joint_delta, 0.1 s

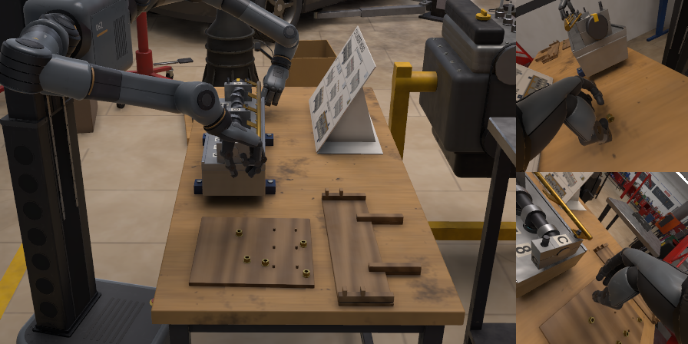R joints 58 92 -74 125 71 -34 24, 542 -240 142, 0 0 -100, 83 56 0, 21, tips 17 28 124, 25 65 125, 6 65 125, -13 40 67. L joints 45 85 -69 80 139 -75 -85, 427 436 34, -30 -7 -95, -21 98 0, 15, tips 17 -24 108, 26 -68 109, 6 -44 74, -13 -40 66. Torso joints 676. Base. Camera 927 -1641 865, -21 87 -45, 97 24 0

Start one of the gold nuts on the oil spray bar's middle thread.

R499500500499501501498500t500500500i500500500m500500500r500500500 L542421487439425373424499t500501500i500500500m500500500r500500500 B500500500
